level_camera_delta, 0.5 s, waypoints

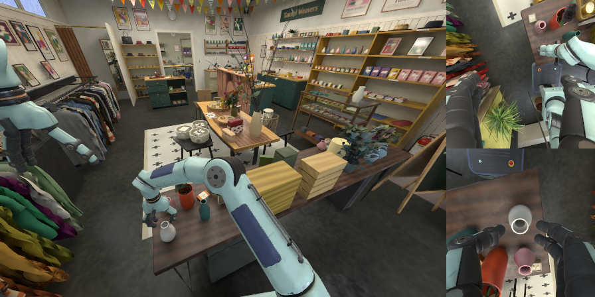R -302 718 417, 0 100 0, -99 0 -12, 59, tips 0 -42 176, 15 40 178, -15 40 178. L -494 281 350, 0 100 0, 99 0 12, 152, tips 0 92 177, 15 -91 178, -15 -91 178. Camera 877, 0 56 83, 100 0 0

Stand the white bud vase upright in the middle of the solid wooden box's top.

R502516500500500500495t500503500i500496500m500497500 L500500500
